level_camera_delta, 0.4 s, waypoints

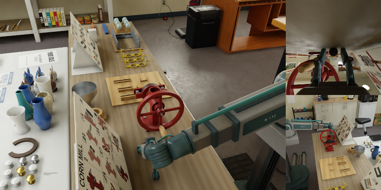R 6 761 710, -19 64 74, -97 0 -25, 44. Base. Camera 771, 0 58 82, 100 1 0

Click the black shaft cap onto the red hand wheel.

R500500500500500501459 B500500500
